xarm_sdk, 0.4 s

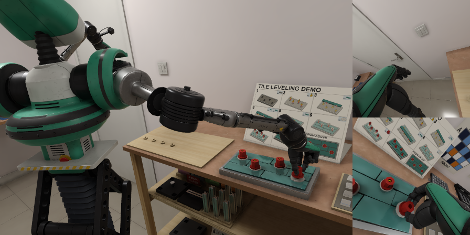R 64 -774 922, 0 0 -100, 77 -64 0, 19, tips 13 31 123, 24 66 126, 6 62 124, -10 40 63, -21 39 56. L 547 61 1295, 0 0 -100, -100 0 0, 96, tips 15 12 123, 21 -106 124, 4 -106 125, -13 -107 122, -28 -104 102. Base. Camera -705 -555 1412, 92 21 -33, 18 -97 -13
right.set_servo_cartesian([63.7, -774.0, 922.4, -179.8, 0.1, 50.1])
right.set_gripper_position(164)
right.move_thumb(13.4, 30.6, 123.4)
right.move_index(24.1, 65.7, 125.5)
right.move_middle(5.6, 62.5, 123.9)
right.move_ring(-10.2, 40.2, 62.8)
right.move_little(-21.1, 39.3, 56.4)
left.set_servo_cartesian([547.5, 60.8, 1294.9, 180.0, 0.0, -90.0])
left.set_gripper_position(850)
left.move_thumb(15.1, 12.0, 123.1)
left.move_index(21.1, -105.7, 124.2)
left.move_middle(4.0, -106.2, 125.3)
left.move_ring(-12.5, -106.9, 121.5)
left.move_little(-28.1, -104.4, 102.2)
base.move(0.0, 0.0, 0.0)

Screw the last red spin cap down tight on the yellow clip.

right.set_servo_cartesian([65.2, -774.3, 924.4, -180.2, 0.3, 29.0])
right.set_gripper_position(33)
right.move_thumb(17.4, 41.6, 120.7)
right.move_index(22.4, 55.4, 123.5)
right.move_middle(5.8, 59.1, 123.0)
right.move_ring(-10.2, 40.7, 58.9)
right.move_little(-21.0, 40.2, 53.7)
left.set_servo_cartesian([548.1, 60.5, 1294.7, 179.9, 0.0, -90.0])
base.move(-0.1, 0.0, 0.0)
